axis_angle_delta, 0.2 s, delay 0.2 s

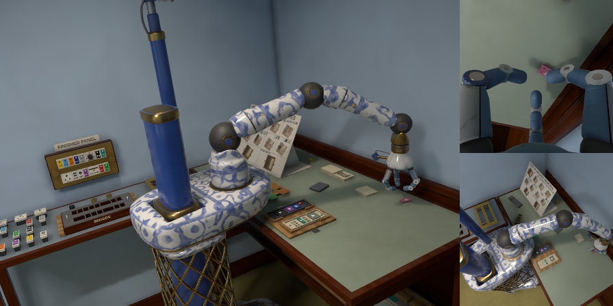R 580 -321 60, -1 0 -100, 96 -27 -1, 31, tips 0 -23 133, 20 12 133, -20 11 132. Base. Camera -596 -1138 760, 48 81 -34, 83 -54 -13

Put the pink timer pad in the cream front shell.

position: 2.0 -1.0 -0.6; rotation: -0.13 -0.69 -0.71 1.4; gripper: 3.1; thumb: 0.0 0.0 0.0; index: 0.0 0.0 0.0; middle: 0.0 0.0 0.0
base: 0.0 0.0 0.0
